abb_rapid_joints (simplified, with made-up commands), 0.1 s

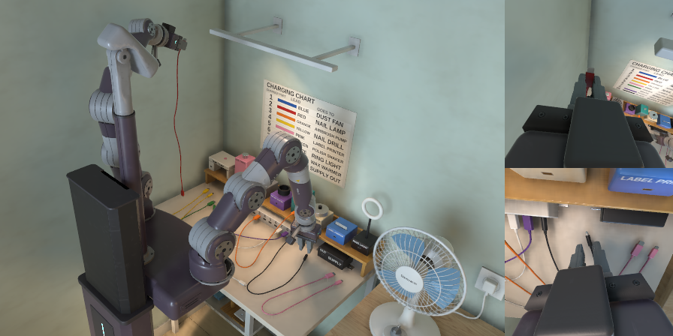R joints 8 43 -3 121 44 8 -66, 472 -228 60, 25 6 -97, 25 -97 1, 20. L joints 28 -18 -5 86 12 53 -19, 379 318 675, 87 28 -42, 26 -96 -11, 15. Torso joints 661. Base. Camera -642 -956 1154, 64 57 -51, 69 -73 4
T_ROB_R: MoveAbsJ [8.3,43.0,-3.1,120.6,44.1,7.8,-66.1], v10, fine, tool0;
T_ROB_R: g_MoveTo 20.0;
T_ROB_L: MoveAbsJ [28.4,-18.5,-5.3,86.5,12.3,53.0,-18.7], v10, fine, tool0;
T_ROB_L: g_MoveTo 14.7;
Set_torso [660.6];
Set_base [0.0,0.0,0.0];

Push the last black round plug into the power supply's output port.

T_ROB_R: MoveAbsJ [8.6,42.9,0.1,118.5,50.0,7.7,-73.7], v150, fine, tool0;
T_ROB_L: MoveAbsJ [28.3,-18.5,-5.3,86.5,12.1,53.0,-18.5], v10, fine, tool0;
T_ROB_L: g_MoveTo 0.0;
Set_base [0.2,0.0,0.0];
